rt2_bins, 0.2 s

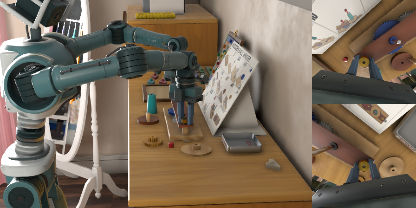R 527 -62 1097, 0 -1 -100, 72 -69 1, 28. L 530 227 1098, 0 1 -100, -78 -63 0, 28. Base. Camera 333 -1754 1660, 5 96 -28, 100 -6 -1

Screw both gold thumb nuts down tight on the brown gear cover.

0 128 128 128 127 127 89 254 128 128 128 129 129 87 255 128 128 128
